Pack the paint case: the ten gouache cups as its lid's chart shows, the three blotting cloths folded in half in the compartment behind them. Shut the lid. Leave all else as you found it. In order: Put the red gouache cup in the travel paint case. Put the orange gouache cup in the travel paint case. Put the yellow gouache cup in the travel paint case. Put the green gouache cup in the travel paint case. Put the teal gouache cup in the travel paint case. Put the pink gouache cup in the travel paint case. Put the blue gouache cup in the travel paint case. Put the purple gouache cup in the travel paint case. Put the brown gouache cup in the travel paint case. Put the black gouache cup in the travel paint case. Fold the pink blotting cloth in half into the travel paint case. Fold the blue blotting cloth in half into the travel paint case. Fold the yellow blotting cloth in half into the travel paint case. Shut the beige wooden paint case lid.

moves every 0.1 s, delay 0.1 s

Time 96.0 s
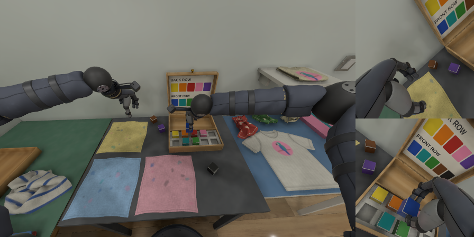C542 R509607354500600499497501600031t514524624i524570625m506570625r490542556l478542551e582537304 L445587362500600500490500400051t515486624i524420626m507419625r490460565l479461559e377543289 E505542

R465508482500499500500
R478515488
R490520495
R498521499
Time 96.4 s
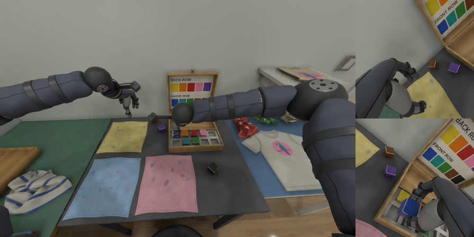C542 R497611349500600500495500600031t514524624i524570625m506570625r490542556l478542551e574539307 L445587362500600500490500400051t515486624i524420626m507419625r490460565l479461559e377543289 E505542

R501517501
R501512500
R500507500
hold
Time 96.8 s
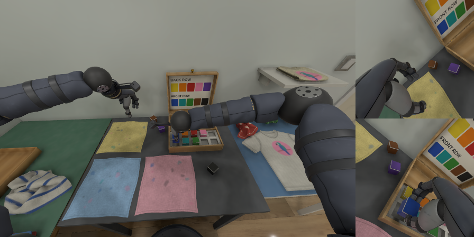C542 R496618348500600500495500600031t514524624i524570625m506570625r490542556l478542551e572543308 L445587362500600500490500400051t515486624i524420626m507419625r490460565l479461559e377543289 E505542

R500501500
hold
hold
R500500499
R500502499
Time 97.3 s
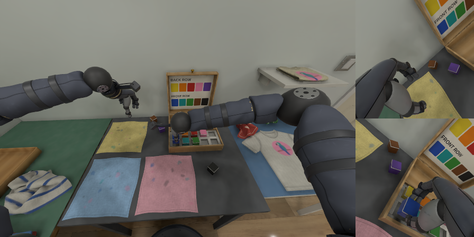C542 R496619348500600500495500600031t514524624i524570625m506570625r490542556l478542551e572544309 L445587362500600500490500400051t515486624i524420626m507419625r490460565l479461559e377543289 E505542

R499505499
R499506500501499500500
R500507500
R500508500
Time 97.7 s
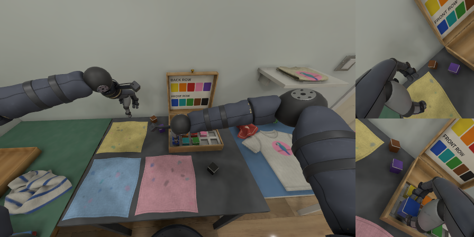C542 R495621348500600500494500600031t514524624i524570625m506570625r490542556l478542551e572545309 L445587362500600500490500400051t515486624i524420626m507419625r490460565l479461559e377543289 E505542

R500508500
R500507500
R500505499
R500503499
